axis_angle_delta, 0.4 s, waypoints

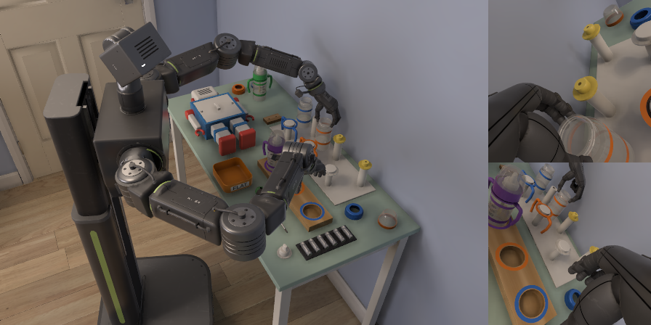R 520 -85 202, 0 0 -100, 65 76 0, 80, tips 13 -7 104, 18 85 105, 3 85 105, -11 86 102, -24 84 88. L 678 290 124, 0 0 -100, -82 57 0, 40, tips 13 -13 105, 20 -66 105, 5 -65 105, -8 -34 54, -18 -33 49. Base. Camera 241 -1026 1147, 8 74 -67, 99 -10 0

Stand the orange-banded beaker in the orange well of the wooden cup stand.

right position: 0.0 0.0 0.0; thumb: 0.0 0.0 0.0; index: 0.0 0.0 0.0; ring: 0.0 0.0 0.0; little: 0.0 0.0 0.0
left position: -0.8 -1.2 9.5; rotation: 0.00 0.01 1.00 8.5; gripper: 2.4; thumb: 0.1 -1.6 -0.3; index: -0.1 0.8 -0.1; middle: 0.0 0.9 -0.2; ring: 0.0 0.0 -0.3; little: 0.1 0.0 -0.2
base: 0.0 0.0 0.0
